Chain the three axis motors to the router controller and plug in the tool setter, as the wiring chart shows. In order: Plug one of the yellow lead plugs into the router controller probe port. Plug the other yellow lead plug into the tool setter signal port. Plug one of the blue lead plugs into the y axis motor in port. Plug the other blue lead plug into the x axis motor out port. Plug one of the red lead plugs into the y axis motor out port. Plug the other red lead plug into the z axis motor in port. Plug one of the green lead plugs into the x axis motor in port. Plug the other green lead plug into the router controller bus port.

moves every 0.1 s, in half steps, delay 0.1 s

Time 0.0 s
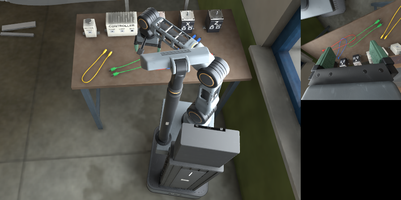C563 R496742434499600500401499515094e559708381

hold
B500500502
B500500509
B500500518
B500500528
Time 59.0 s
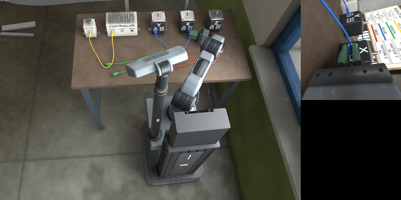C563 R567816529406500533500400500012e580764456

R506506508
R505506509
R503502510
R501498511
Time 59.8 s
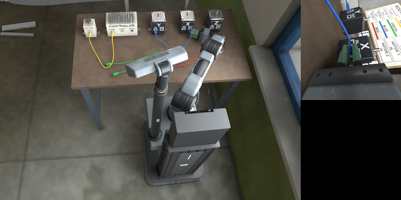C563 R568817533405500533500400500012e581768458

R497500515
R499500519
R498500522
R498500517
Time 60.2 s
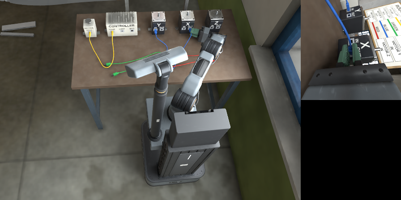C563 R568817535405500532500400500012e581770460

R496500518
R497500515
R498500513
R497500508
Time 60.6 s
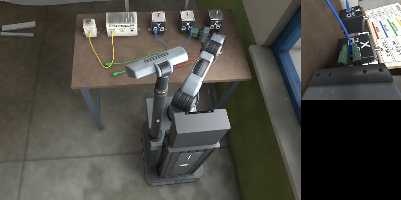C563 R568817535405500531500400500012e581770460

hold
R497500508
hold
hold
R499500503
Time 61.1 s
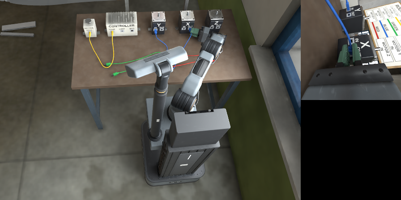C563 R568817535405500532500400500012e581769459

R499500498500502500510
R501500497500502500509
hold
hold
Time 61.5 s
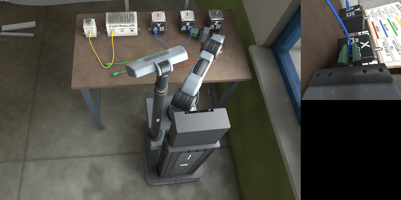C563 R568817535406500533500400500020e581768459

R502500499
R512498496
R524492490
R532470479501506493500
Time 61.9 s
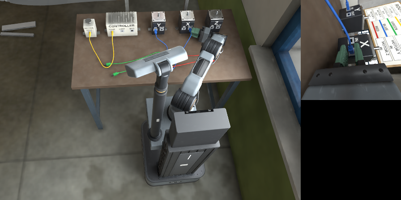C563 R571816534406500533500400500021e582768458

R534446466501516484500
R532434454499528471500
R532440449498538461513
R528460449494544454500
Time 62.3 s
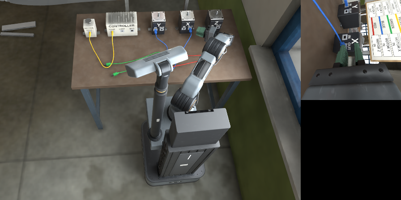C563 R578804525416518551481402503021e578749443

R522484452491548453500
R521498458487548453500
R522500459481548451500
R523502461478550453500
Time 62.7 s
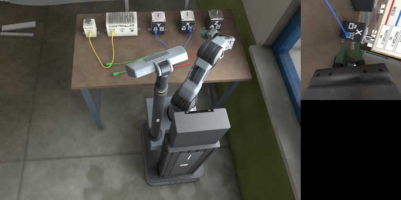C563 R583803515450548572453415524021e564734423

R523504461474550455500
R523508461472548458500
R524508463471546461500
R519506472474540468500
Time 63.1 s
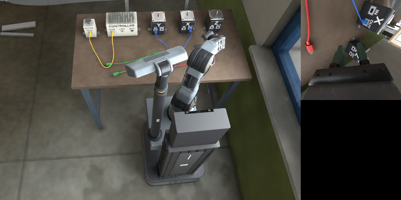C563 R587804507495571570445439558034e552728408

R515504481479532477500
R514506484479526482500
R513508482478526484500
R513510482476528483500
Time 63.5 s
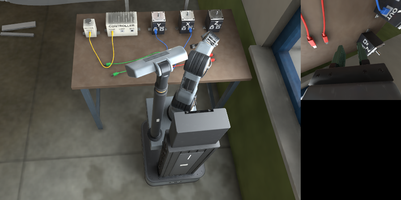C563 R590806502520580556452458577034e549728406

R516512478473530483500
R519514476471534483500
R522520473467540484500
R525526469462542484500
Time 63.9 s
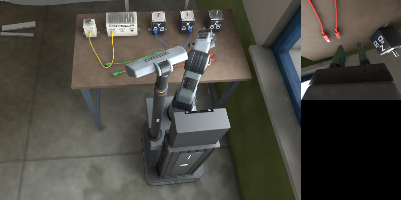C563 R594809497541586530470482594034e550729411

R521536476468532487500
R514544484480522492500
R506534490489512497500
R502518495
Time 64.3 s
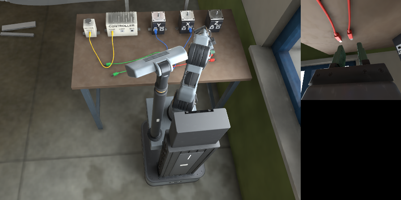C563 R597817493550587507487499599034e552731420

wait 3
R500500500
hold
hold
R497510504500498500491
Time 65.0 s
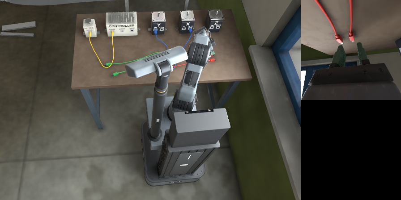C563 R597818493550587507487500599034e552731420

R497518506
R497528506500498500500
R497532504
R500532500
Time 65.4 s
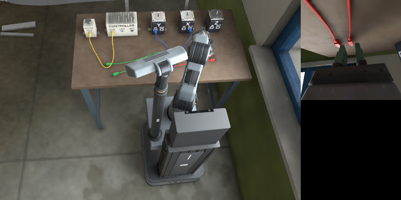C563 R597823494550587507486500599025e553732424

R500528500
R500520500
R500512500
hold
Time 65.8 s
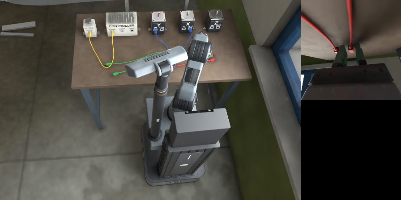C563 R597828494550587507486500599025e554733426

hold
R500500500500500500475
hold
hold
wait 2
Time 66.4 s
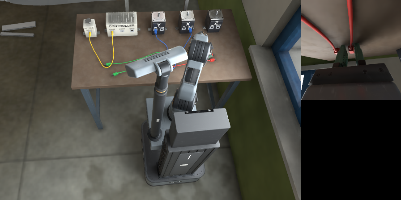C563 R597828494550587507486500599013e554733426

hold
hold
hold
R500488500
R498474501
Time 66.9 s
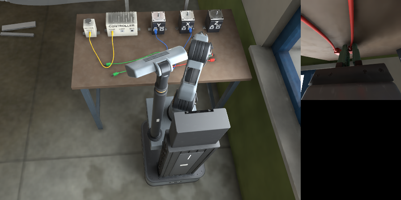C563 R597827494550587507486500599012e554733426

R490454503503496501500
R477438508510488502500
R447438514526474507500
R419446522540460513500
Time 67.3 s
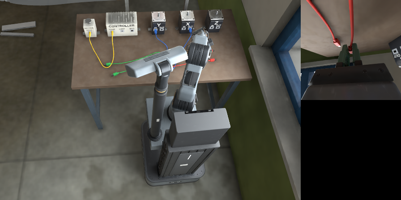C563 R591815496546586520476490597012e550729415

R405456525545452517500
R406462527542452521500
R425474521533462519500
R449484515523474515500
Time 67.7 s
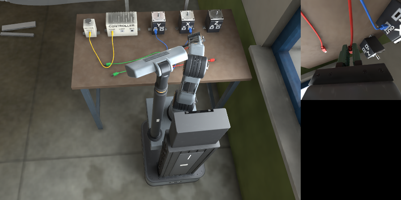C563 R572807501523579556451459577012e546728400

R462490513518480513500
R464490512516482514500
R464490512515482512500
R464492510514482513500
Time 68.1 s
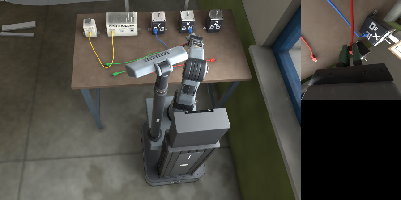C563 R564805503507573568446445564012e546728397

R466494509512482514500
R467494510512482514500
R467494510511482512500
R467494510512482514500
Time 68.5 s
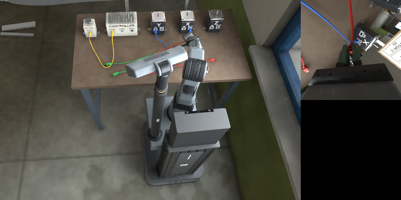C563 R558804505493567574444436553012e546728397

R456494514515478519500
R432494522520466530500
R414494529526456541500
R409496534525454548500
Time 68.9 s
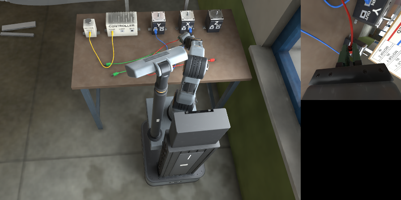C563 R543802510461550577450418528012e548728405

R411500533521452550500
R409504534515452551500
R415514535511454551500
R431534540507456548500
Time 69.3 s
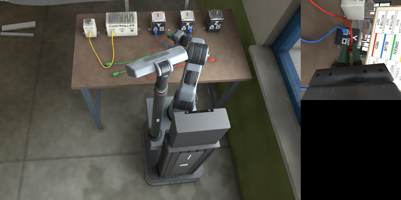C563 R525803518424520562477403504012e552733428

R454550542503462541500
R477554534500474527500
R493544522498486514500
R499526512499494507500
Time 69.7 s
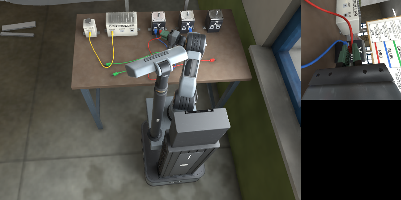C563 R519813525411501545498400500012e555747450

R501512506
hold
R500502500
R500502500498498501500
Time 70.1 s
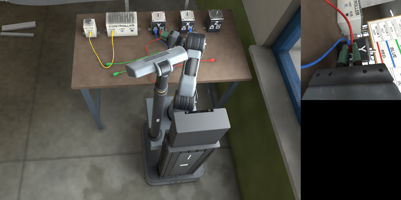C563 R519815526410500545499400500012e555749452

hold
R500500500500500500500
hold
hold
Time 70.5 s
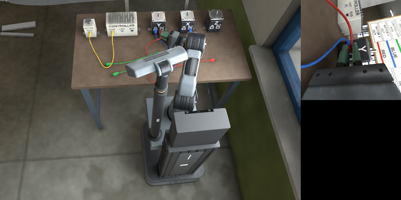C563 R519815526410500544500400500012e555749452

hold
R504502500
R507504501
R506506503
R506506503
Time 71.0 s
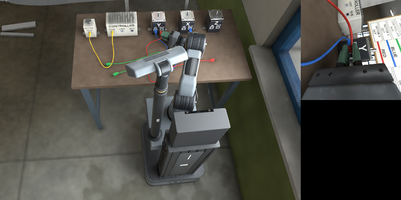C563 R520816526410500544500400500012e556749453

R507506505
R505504506
R505504506
R505504509
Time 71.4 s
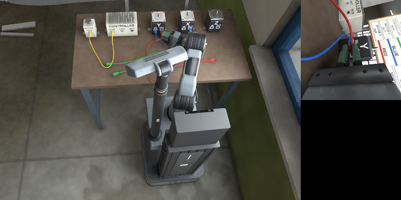C563 R521817527410500544500400500012e556751454

R503502510
R499502512
R499500512
R499500512
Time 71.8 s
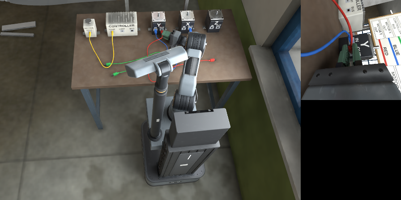C563 R522817530410500544500400500012e557752455

R498500513
R498500514
R498500514
R499500519
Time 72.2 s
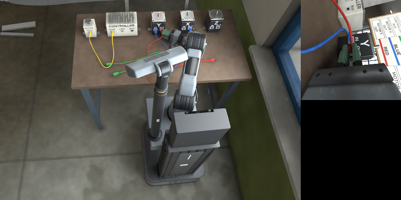C563 R522817531410500543500400500012e557753456

R498500522
R497500520
R498500517
R498500514
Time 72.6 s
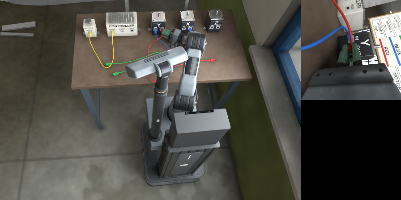C563 R521817532409500542500400500012e557754457

R498500510
R498500505
hold
hold
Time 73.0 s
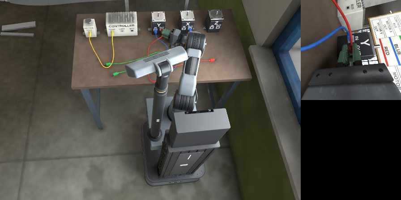C563 R521817532410500543500400500012e557753457

R499500503
R502500499500502500510
R501500497500502500509
hold
hold
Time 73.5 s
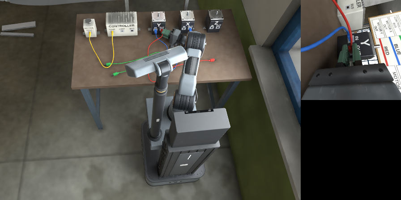C563 R521817532410500544500400500012e556753456

hold
hold
R502500499
R511498494
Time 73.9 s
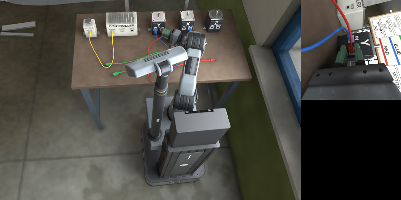C563 R522817532410500544500400500021e557753456

R523492488
R530470475499506494500
R535448464499514485500
R544436450500524473500
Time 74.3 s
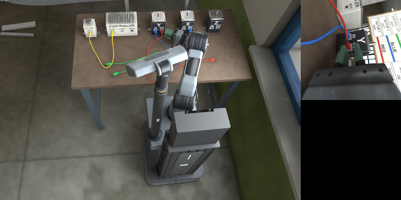C563 R528811527413505549495400500021e558746448

R556440444499534462513
R567460443495542455500
R576482447490546451500
R579498452485546449500
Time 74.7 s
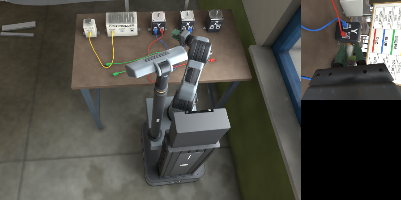C563 R541802515436531571466406510032e553731420

R582500453480548449500
R583502452475548452500
R580504454473546457500
R564504467478538466500
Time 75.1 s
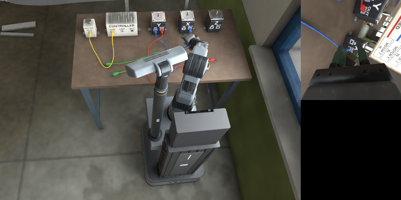C563 R556803505472556578447423536034e548728403

R547502478483528475500
R538504482484522481500
R536504483485522483500
R535504484485520485500
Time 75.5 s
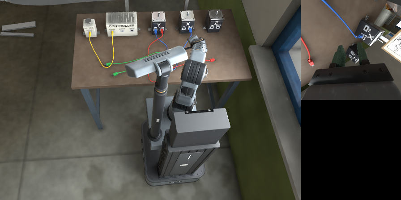C563 R566804500498569572445439557034e545728394

R533504485485520488500
R534506482483520489500
R535508482482520487500
R535508482482522487500
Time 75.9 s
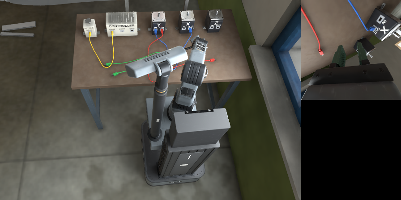C563 R575805495518577561450454573034e545728393

R549512477477528485500
R568516467465540480500
R583522459458546479500
R585526460455546483500
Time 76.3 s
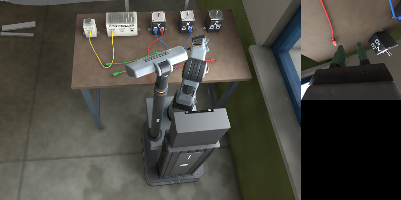C563 R588809489541585534468479592034e547728400

R568534467463538490500
R546544476476526492500
R526538484487514496500
R511522492
